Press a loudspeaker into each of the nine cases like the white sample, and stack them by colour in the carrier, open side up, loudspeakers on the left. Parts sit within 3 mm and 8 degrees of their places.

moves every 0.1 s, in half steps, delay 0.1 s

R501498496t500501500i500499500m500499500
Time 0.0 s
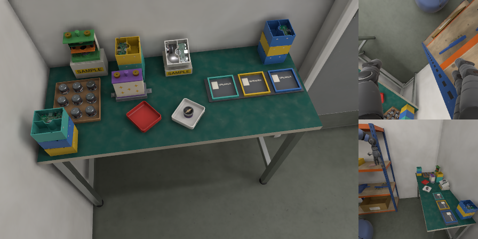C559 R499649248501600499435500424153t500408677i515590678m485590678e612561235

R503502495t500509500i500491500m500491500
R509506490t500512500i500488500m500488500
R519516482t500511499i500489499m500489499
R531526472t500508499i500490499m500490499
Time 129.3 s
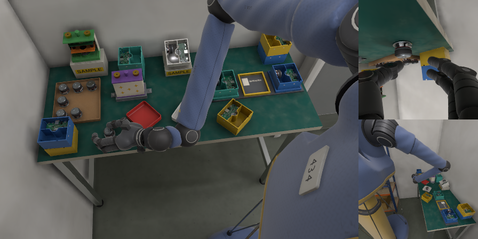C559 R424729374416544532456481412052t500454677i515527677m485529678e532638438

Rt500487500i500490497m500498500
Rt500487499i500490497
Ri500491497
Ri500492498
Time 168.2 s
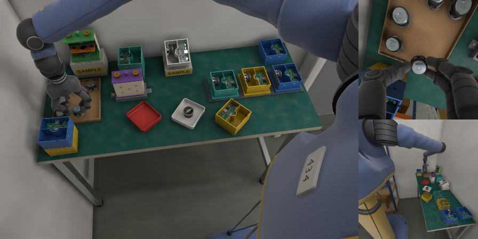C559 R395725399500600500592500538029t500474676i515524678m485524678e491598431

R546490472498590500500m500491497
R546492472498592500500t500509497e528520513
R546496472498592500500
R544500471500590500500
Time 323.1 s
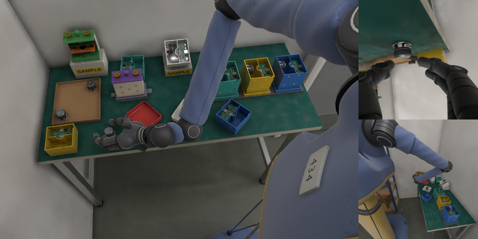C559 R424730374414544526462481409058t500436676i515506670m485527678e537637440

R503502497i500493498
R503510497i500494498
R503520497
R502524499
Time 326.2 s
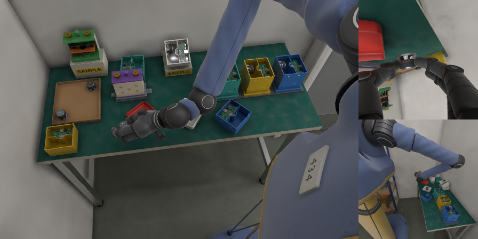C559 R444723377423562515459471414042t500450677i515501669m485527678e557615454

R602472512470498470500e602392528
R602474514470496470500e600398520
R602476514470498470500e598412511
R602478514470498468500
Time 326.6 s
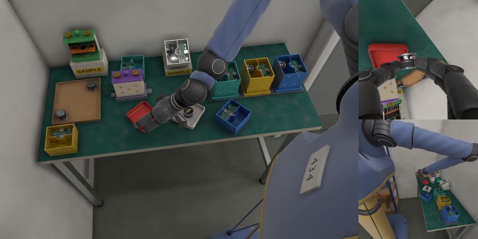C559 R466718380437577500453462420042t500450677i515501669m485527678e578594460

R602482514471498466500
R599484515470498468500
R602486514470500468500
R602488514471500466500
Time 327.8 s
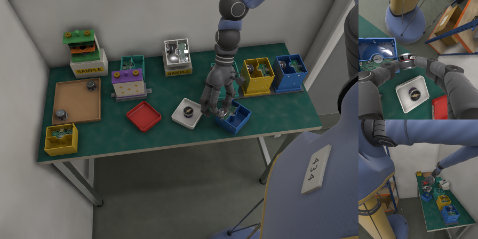C559 R530713389494586449427462444042t500450677i515501669m485527678e616569456

R550522506488498483500
R530522503493498488500
R515518499
R505512497
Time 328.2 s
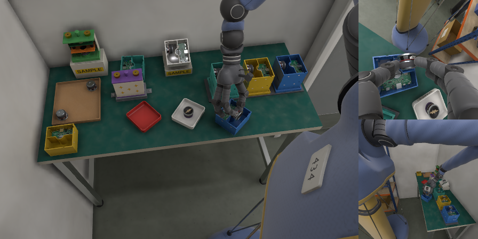C559 R541717390505580441422466447042t500450677i515501669m485527678e614571457

R502504499
hold
hold
hold
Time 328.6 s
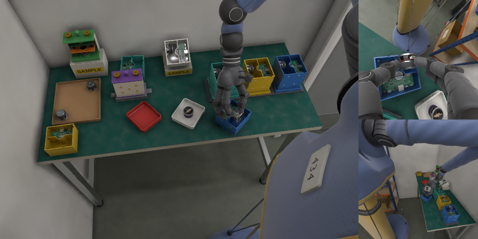C559 R542719391506580440422467447042t500450677i515501669m485527678e613571457

R501500494
R502502492500498500500
R504508491
R506514493
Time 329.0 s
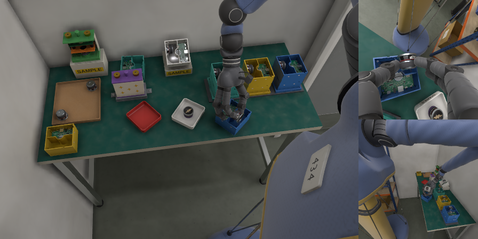C559 R542720390507580440422467447042t500450677i515501669m485527678e613572457

R508518494
R506520493
R506520493502500500500
R505518495
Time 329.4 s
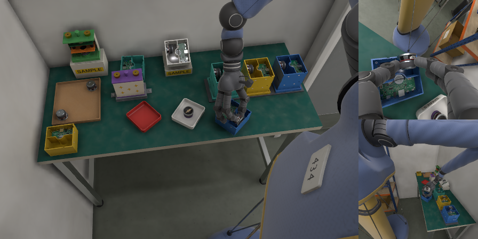C559 R543724389507580440422467447042t500450677i515501669m485527678e610573458

R503516497
R500516498
R500512498
R503508497
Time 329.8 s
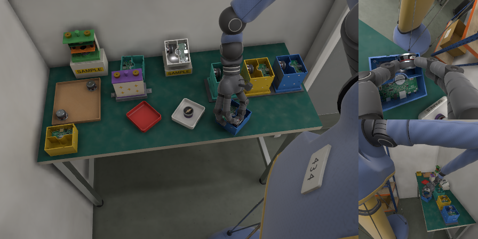C559 R543728389507580441422467446042t500450677i515501669m485527678e608575458

hold
hold
hold
hold
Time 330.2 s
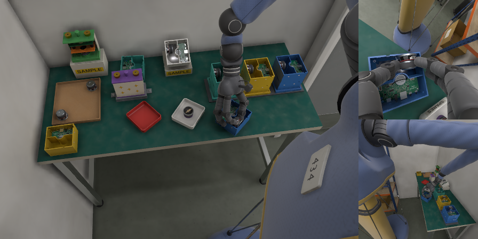C559 R543729389507580441422467446042t500450677i515501669m485527678e607576458

R500498498t500488500i500498501
Rt500487499i500495500
Rt500487499
Rt500491499i500496500
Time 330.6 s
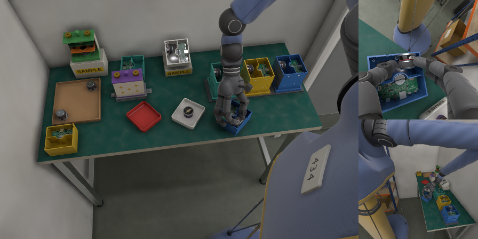C559 R543729389507580441422467446051t500440676i515499670m485527678e607576458

Rt500498500i500498500
Rt500501501i500500501
Rt500503502i500503501
Rt500503501i500505501
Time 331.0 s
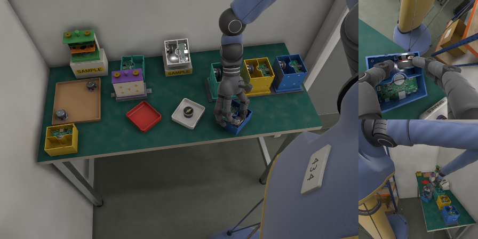C559 R543729389507580441422467446054t500436676i515498671m485527678e607576458

Rt500501500i500505500
Ri500502499
Ri500499499
Ri500498500
R500496498i500498500
R500488498
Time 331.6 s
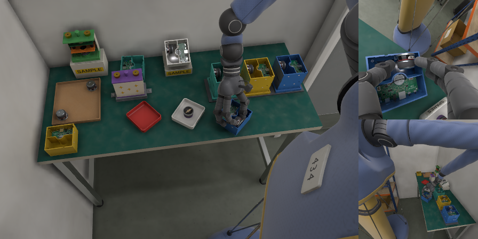C559 R543729389507580441422467446054t500438677i515501670m485527678e607576458

R500476498500498500500
R503460497501494504500
R505450497502486509500
R508452500504472519500
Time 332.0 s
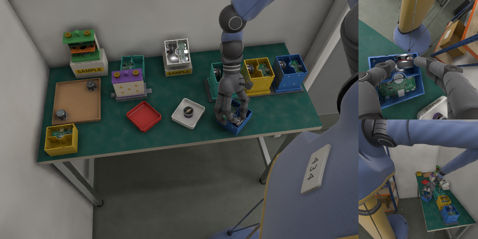C559 R543725389507581441424466445054t500438677i515500671m485527678e610574458

R510462502507456530500
R513478505509440539500
R515490508512430544500
R517498506512424546500e529498490
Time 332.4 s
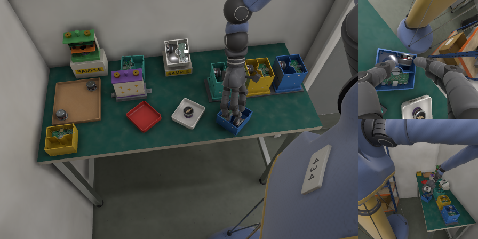C559 R545717390507585447452456424054t500438677i515500671m485527678e616569456

R517498506512420544500e531498491
R517496506514412546500e527496488
R521496507515412542500
R519498507514416536500
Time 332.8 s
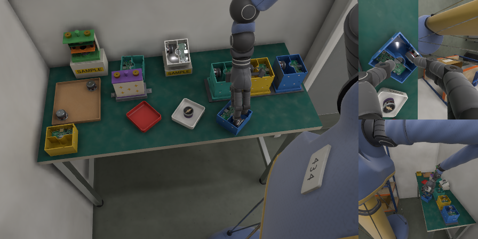C559 R548717392505591458516458411054t500438677i515500670m485527678e622567454

R517498506515414534500
R515498508515414530500
R519498507516414528500e520488492
R519496507514412526500e518490492
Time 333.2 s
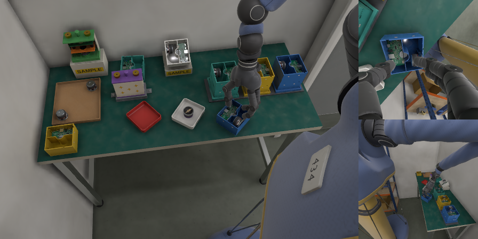C559 R552718395504595470574477437054t500438677i515500670m485527678e625565453

R517496506515410522500e518490494
R517498506516410520500
R517500506517410516500
R519498507517410514500
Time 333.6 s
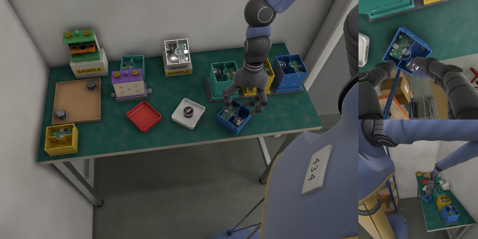C559 R555718397502598482600497495054t500438677i515500670m485527678e628563452

R517498506518410512500e512494495
R515498506517418508500e509496496
R513496505513430505500e505496497
R510498502510450502500e509496496
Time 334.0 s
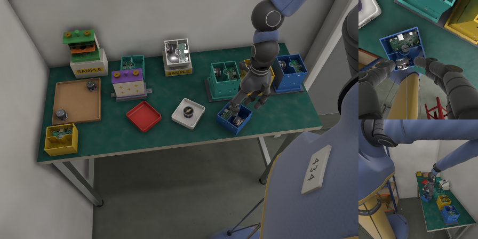C559 R559718399500600495583503556054t500438677i515500670m485527678e629562451

R506498501506468501500e509498496
R502498499504484501500
hold
hold
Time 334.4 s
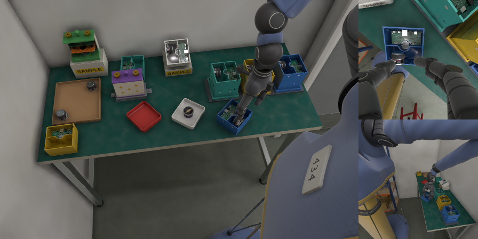C559 R560718400500600500565501576054t500438677i515500670m485527678e629562451

R500500498t500517499i500525506m500517500
R501506496t500508500i500545508m500525500
R503514497t500498500i500552507m500529500
R503520497500498500500t500491500i500539502
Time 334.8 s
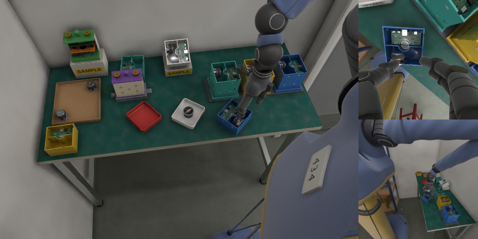C559 R560719400500600500565500576060t500448677i515521676m485540678e629562451

R503522497
R503522497m500504500
R502520499
R506520499
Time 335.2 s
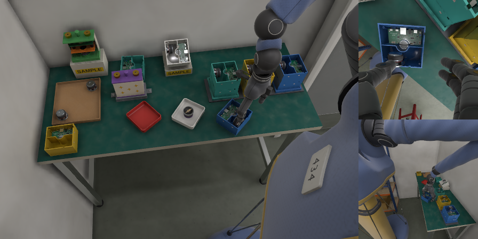C559 R561724400500600499564501576098t500438676i515559678m485559678e625564453

R508524502502500499500
R508526502t500504501
R508530502
R508528502t500506502
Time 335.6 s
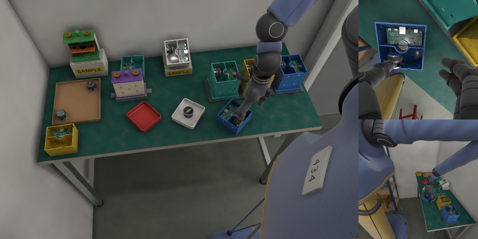C559 R561727400498600498564502576102t500435676i515559678m485559678e624565453

R510528500
R510526500t500508502
R510528500t500508502
R510528502t500509502
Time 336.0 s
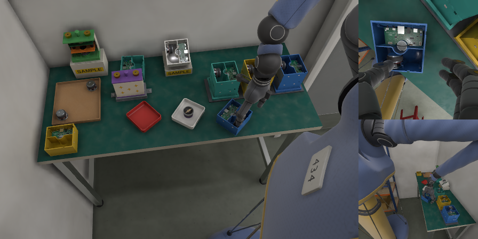C559 R561730400496600496565505576102t500435676i515560678m485559678e624565453

R512528503t500509502
Rt500510502
hold
Rt500511502
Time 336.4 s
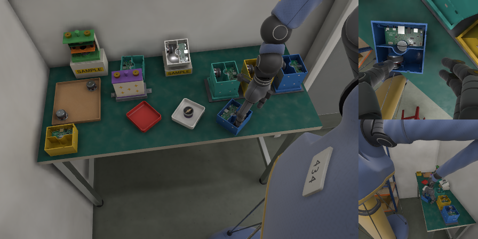C559 R561730400494600495564508576101t500436676i515560678m485559678e625564453

R512522503t500512503
R512512501
R508496500t500513503
R497478497t500514502
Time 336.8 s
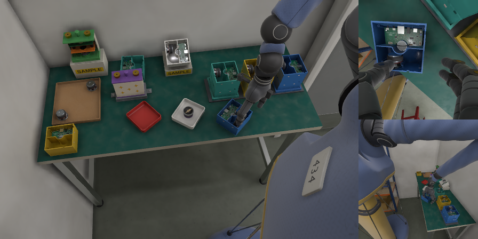C559 R561729400495600495565507576101t500436677i515560678m485559678e626564453

R479462495
R453462489t500506500
R436474485t500494499
R440486486t500491498
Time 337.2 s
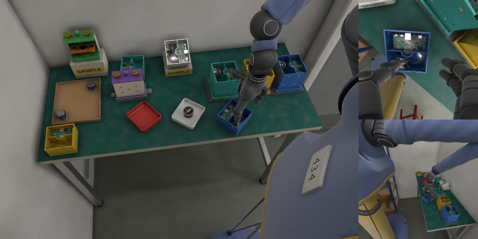C559 R555723399499600499564501576089t500448678i515560678m485559678e623566454

R457494490
R481496493t500496499
hold
hold
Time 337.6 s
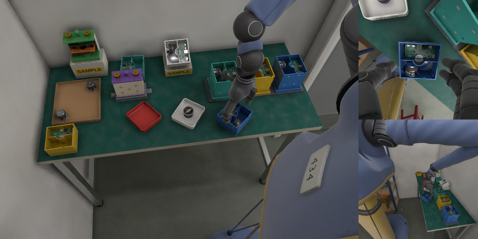C559 R547722398500600500564500577098t500440677i515560678m485559678e614571457

hold
R500510498t500496500i500504500m500504500
R500522498t500493500i500507500m500507500
R502536499
